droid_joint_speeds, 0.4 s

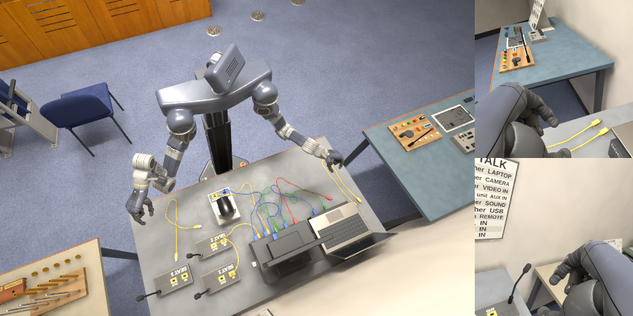R joints 53 53 -3 121 20 -113 22, 412 -471 476, 47 -2 -88, 61 -72 34, 18, tips 15 24 124, 15 70 126, 6 44 74, -10 40 66, -21 39 59. L joints 61 32 -47 110 -15 -95 83, 477 470 300, 51 13 -85, 3 -99 -13, 17, tips 15 -24 124, 16 -69 125, 6 -44 74, -10 -40 66, -21 -39 59. Torso joints 711. Base. Camera 736 -200 1477, -40 16 -90, 38 93 0

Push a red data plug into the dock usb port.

[0.00, 0.00, 0.00, 0.00, 0.00, 0.00, 0.00, 0.81, 0.000, 0.000, 0.000, 0.000, 0.000, 0.000, 0.000, 0.000, 0.000, 0.000, 0.000, 0.000, 0.000, 0.000, 0.000, -0.53, -0.17, -0.02, -0.88, -0.55, 0.06, 1.45, 0.82, 0.000, 0.000, 0.000, 0.000, 0.000, 0.000, 0.000, 0.000, 0.000, 0.000, 0.000, 0.000, 0.000, 0.000, 0.000, 0.000, 0.000, 0.000, 0.000]
